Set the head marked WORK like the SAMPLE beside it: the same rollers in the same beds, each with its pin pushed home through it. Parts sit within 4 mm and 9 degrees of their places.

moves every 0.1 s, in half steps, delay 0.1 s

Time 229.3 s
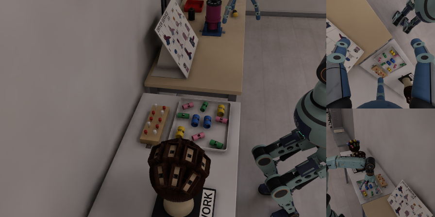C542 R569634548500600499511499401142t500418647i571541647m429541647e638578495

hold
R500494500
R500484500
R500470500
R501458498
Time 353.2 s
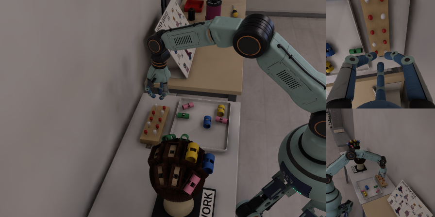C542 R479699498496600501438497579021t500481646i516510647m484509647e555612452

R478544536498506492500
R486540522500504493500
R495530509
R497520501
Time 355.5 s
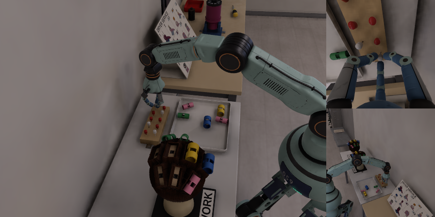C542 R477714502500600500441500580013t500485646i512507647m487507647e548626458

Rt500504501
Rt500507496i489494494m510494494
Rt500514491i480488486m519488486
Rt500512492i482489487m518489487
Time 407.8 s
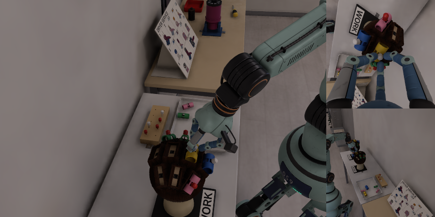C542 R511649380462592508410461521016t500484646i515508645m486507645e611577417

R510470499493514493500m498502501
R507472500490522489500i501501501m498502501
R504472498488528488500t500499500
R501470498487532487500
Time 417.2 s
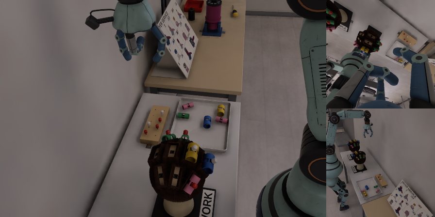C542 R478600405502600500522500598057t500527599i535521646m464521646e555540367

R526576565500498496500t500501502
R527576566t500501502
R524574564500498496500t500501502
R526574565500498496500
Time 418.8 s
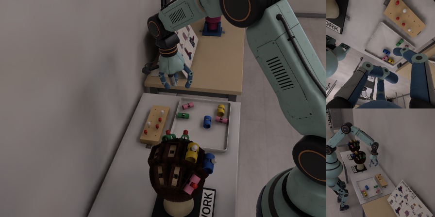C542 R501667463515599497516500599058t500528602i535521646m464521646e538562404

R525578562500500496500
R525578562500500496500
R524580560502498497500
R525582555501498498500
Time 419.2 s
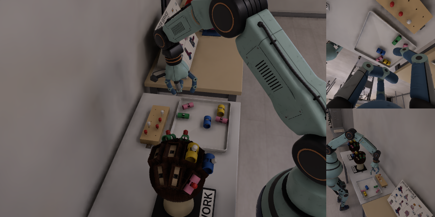C542 R507684477518598497516500599058t500528602i535521646m464521646e535575416

R523578550499498497500
R520570540
R515564528501498498500
R512552515
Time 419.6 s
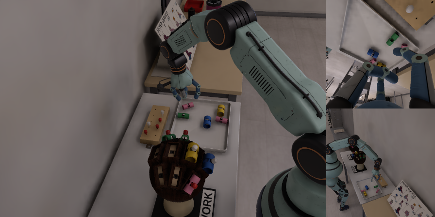C542 R512700485520598496515501599058t500528602i535521646m464521646e534588425

R509542505
R506530501
R504518500
R503510499
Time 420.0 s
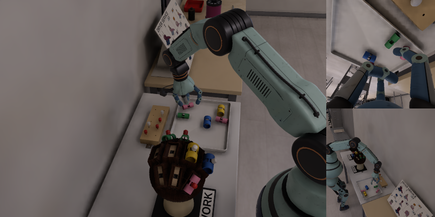C542 R513708486520598497514500599058t500528602i535521646m464521646e534592428

hold
hold
hold
hold
R501510498
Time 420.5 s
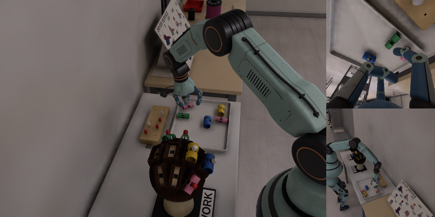C542 R513708486520598497514500599058t500528602i535521646m464521646e534593428

R504522498
R505532496
R507534497
R506532499501500498500
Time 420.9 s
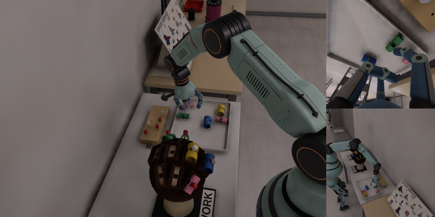C542 R514714485520598497514500599058t500528602i535521646m464521646e534596429

R504526500
R501518498
R501512498
hold
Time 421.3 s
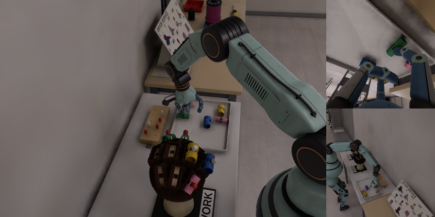C542 R515719485521598497514500599058t500528602i535521646m464521646e533599430

hold
hold
R502502501
hold
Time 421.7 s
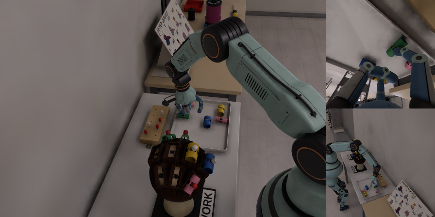C542 R515719485521598497514500599058t500528602i535521646m464521646e533599430

R500502500
Ri501500501
Ri502500501
Ri503501501
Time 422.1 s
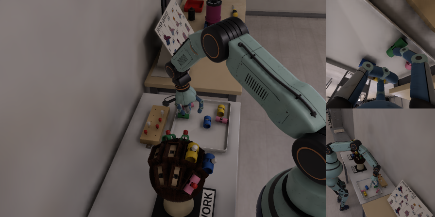C542 R515719485521598497514500599057t500528602i535520647m464521646e533599430

Ri503501501
Ri504502501
hold
Ri504502500
hold
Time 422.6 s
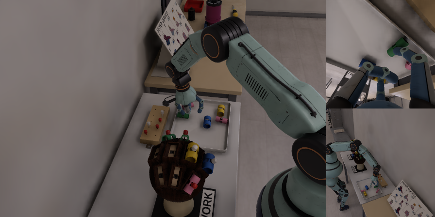C542 R515719485521598497514500599059t500528602i537521647m464521646e533599430

Ri501500499
R506500499i499499499
R511500497i497498499
R514500497i496498499
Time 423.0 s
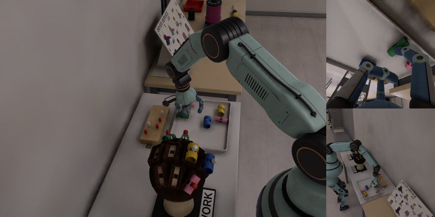C542 R516719485521598497514500599058t500528602i537521646m464521646e534598430

R514500497i498499500
R514500497i500500501
R514500497i501501501
R513500498
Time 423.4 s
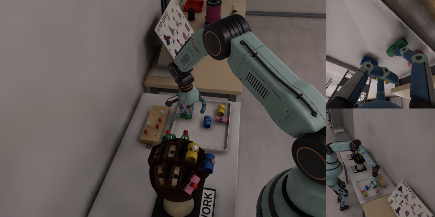C542 R519719484521598497514500599057t500528602i535520646m464521646e535596430

R508500498i501501501
hold
Ri501501501
hold
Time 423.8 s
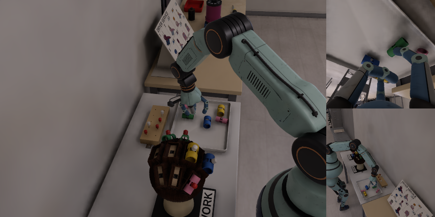C542 R520719484521598497514500599058t500528602i536521647m464521646e535596430

R502502501i500501500
Ri500501499
Ri500500498
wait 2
Ri500500501
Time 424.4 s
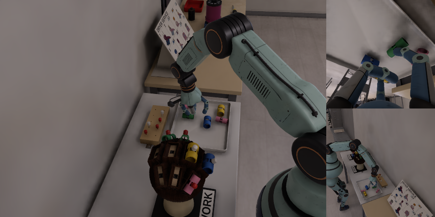C542 R521719484521598497514500599058t500528602i536521645m464521646e535596430

hold
hold
Ri500499501
hold
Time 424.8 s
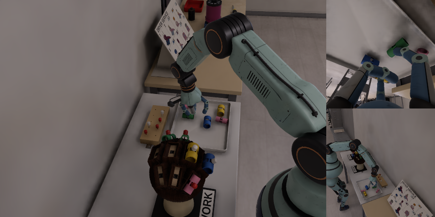C542 R521719484521598497514500599058t500528602i536521647m464521646e535596430

R499496502
R497486501i501500501
R496476500502502504500
R491470499506502506500i500500499
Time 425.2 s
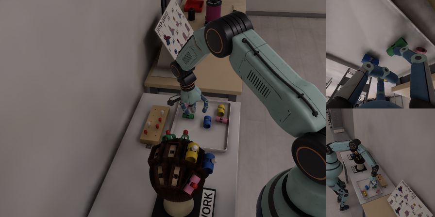C542 R520715484519598498515499599058t500528602i536520648m464521646e536594429

R487468499510504511500
R480472497515506514500
R478476498515506514500
R476482497512504515500
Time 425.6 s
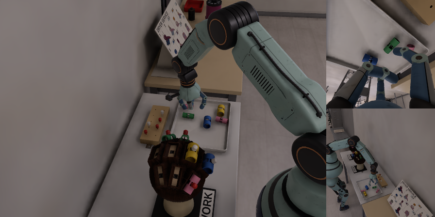C542 R516710484511599507519491598058t500528602i536520646m464521646e537585425

R478488498510504514500
R481494500508504510500
R486502501506502506500
R493514500
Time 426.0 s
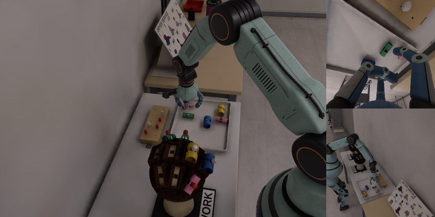C542 R511709484504599513522486597058t500528602i536520646m464521646e537582423

R499520502502500501500
R501518503
R501512503
hold
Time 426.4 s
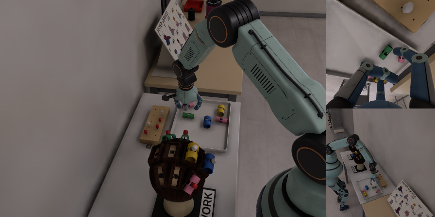C542 R511712485503599514522486596058t500528602i536520646m464521646e536584424

hold
hold
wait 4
R499498497
hold
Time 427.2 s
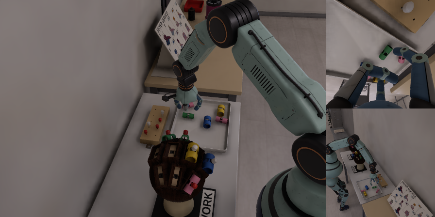C542 R511712485503599514522486596058t500528602i536520646m464521646e536584424

hold
hold
R501506503497502501500
R501512506494502501500
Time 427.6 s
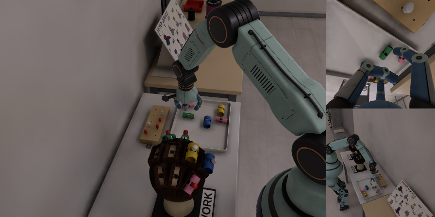C542 R511712484503599514522486596058t500528602i536520646m464521646e536585424

R502512508489504503500
R501510510488504504500
R504512509488504504500
R502512508489504503500t500500499
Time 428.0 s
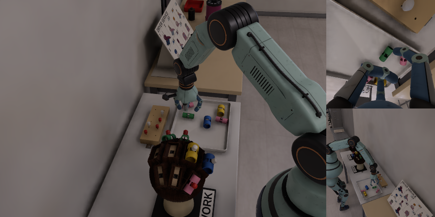C542 R512715486501600505526495596058t500528602i536520646m464521646e537589428

R501518506492504502500
R501522503494502501500
R502522501497502501500t500500501
R502520501
